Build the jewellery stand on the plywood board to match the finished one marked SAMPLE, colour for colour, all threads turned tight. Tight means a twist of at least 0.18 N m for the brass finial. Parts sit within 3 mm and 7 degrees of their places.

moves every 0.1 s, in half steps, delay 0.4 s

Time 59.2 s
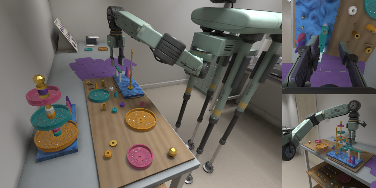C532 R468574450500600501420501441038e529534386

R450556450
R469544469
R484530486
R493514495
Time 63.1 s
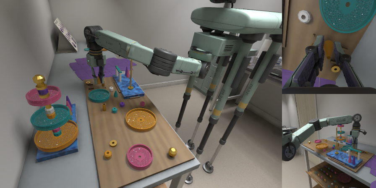C532 R449592431499600500425499434018e525544384

R594472552501520498500
R587490564501520496500
R575516574501520496500
R558542579501518496500e475516510
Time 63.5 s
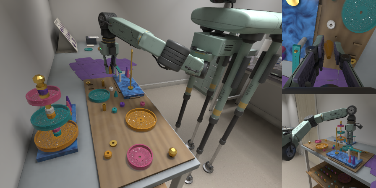C532 R465579436499600500418499443018e534537380

R538562570501514498500
R522576555501510498500
R512572536
R506554519
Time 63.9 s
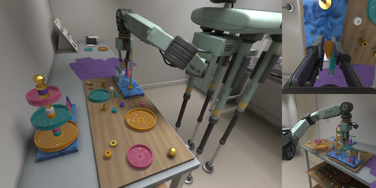C532 R483576448499600500410499456018e538534378

R502530507
R499512502
R500502500
hold
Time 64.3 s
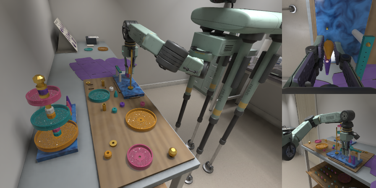C532 R489590460500600500407500462018e531539381

hold
hold
R500502500
R500506500
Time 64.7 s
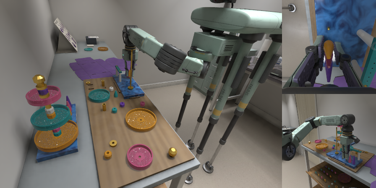C532 R489594461500600500407500462018e531541381

R500510500497500501500
R500512500
R500512500
R500512500
R500512500
R500512500
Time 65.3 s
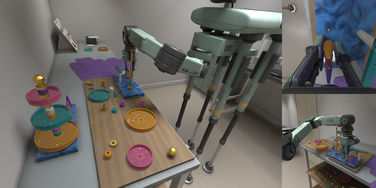C532 R489595460500600500407500462018e531541381

R500512500
hold
hold
hold
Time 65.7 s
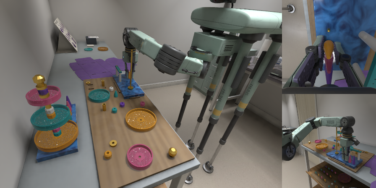C532 R489597461499600499407499462018e530542381

R500502500500500500519
hold
hold
hold
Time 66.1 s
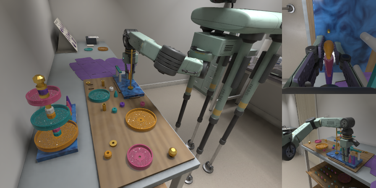C532 R489599461499600499407499462018e530542381

hold
hold
R500494500
R500482500
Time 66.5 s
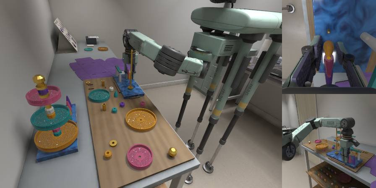C532 R489599461499600499407499462033e530543381

R504464495500504500500
R512444485500512500500
R526436471500520500500
R546444451501528498500
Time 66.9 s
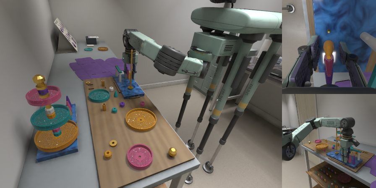C532 R489598461499600499407499462038e530542381

R558456434501534498500
R561468427500536500500
R555474426500538500500e572524450
R549476431499540497500e581500460
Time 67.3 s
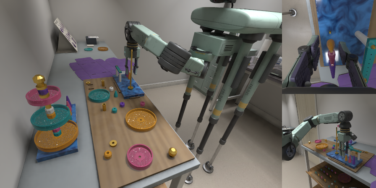C532 R493587457499600499404499472038e534539379

R543472429499540497500e593478468
R536470430499540497500e586482474
R526470429499540497500e580490478
R514474428499538497500e564500483
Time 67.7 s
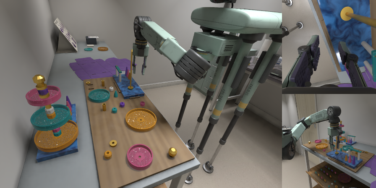C532 R504580442498600500400498497038e548543368

R499482427498538499500e557496489
R479494428500540500500e546488496
R460510436500540500500e522492499
R445520448498538499500e490506498
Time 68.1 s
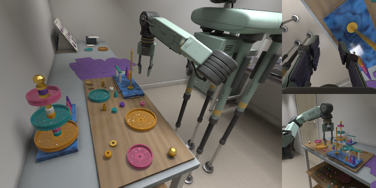C532 R511574428499600500403499525038e566540362

R434532459498538499500e475502504
R426538469500538500500e464504506
R418542478499540502500e447516506
R409548488499540502500
